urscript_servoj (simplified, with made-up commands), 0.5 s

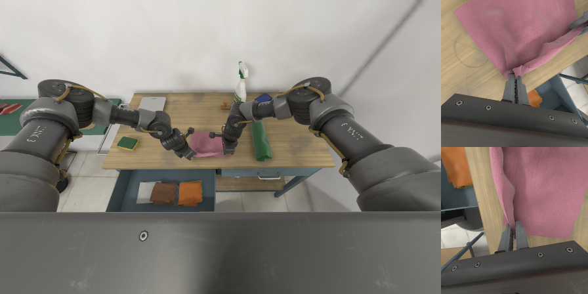R joints 78 3 -121 76 -47 0 68, 504 -21 875, -2 17 -98, 99 11 0, 8. L joints 80 26 -123 101 -39 -22 112, 485 150 888, 18 -20 -96, -72 -70 1, 3. Torso joints 893. Base. Head 0 59. Camera 118 0 1573, 52 0 -86, 0 -100 0
right: servoj([1.3678, 0.0465, -2.1179, 1.3192, -0.8224, -0.0017, 1.1948])
right: rq_move(238)
left: servoj([1.3895, 0.4467, -2.1461, 1.7656, -0.6843, -0.3856, 1.9628])
left: rq_move(248)
set_torso([0.893])
set_base([0.000, 0.000, 0.0000])
set_head([-0.0015, 1.0283])

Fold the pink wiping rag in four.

right: servoj([1.3674, 0.0461, -2.1181, 1.3174, -0.8222, -0.0006, 1.1939])
right: rq_move(219)
left: rq_move(255)
